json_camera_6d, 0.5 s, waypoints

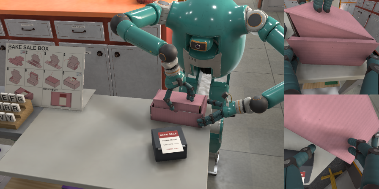R 164 33 1258, 28 82 50, 86 -45 26, 73, tips 0 -45 145, 12 44 147, -12 46 147. L 268 77 1317, -88 15 45, 31 -53 79, 126, tips 0 82 141, 12 -81 142, -12 -78 144. Base. Camera 1600, -5 -83 -55
{"right": {"position": [0.164, 0.033, 1.258], "rotation": [-0.439, -0.360, 0.823, 0.855, -0.449, 0.259], "gripper": 0.073, "thumb": [0.000, -0.045, 0.145], "index": [0.012, 0.044, 0.147], "middle": [-0.012, 0.046, 0.147]}, "left": {"position": [0.268, 0.077, 1.317], "rotation": [-0.361, -0.833, -0.420, 0.310, -0.532, 0.788], "gripper": 0.126, "thumb": [0.000, 0.082, 0.141], "index": [0.012, -0.081, 0.142], "middle": [-0.012, -0.078, 0.144]}, "base": [0.000, 0.000, 0.000]}

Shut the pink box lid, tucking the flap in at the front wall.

{"right": {"position": [0.164, 0.060, 1.264], "rotation": [-0.366, -0.398, 0.841, 0.897, -0.394, 0.203], "gripper": 0.073, "thumb": [0.000, -0.046, 0.146], "index": [0.012, 0.045, 0.147], "middle": [-0.012, 0.044, 0.147]}, "left": {"position": [0.268, 0.077, 1.317], "rotation": [-0.362, -0.833, -0.418, 0.309, -0.530, 0.790], "gripper": 0.126, "thumb": [0.000, 0.067, 0.147], "index": [0.012, -0.076, 0.144], "middle": [-0.012, -0.061, 0.150]}, "base": [0.000, 0.000, 0.000]}
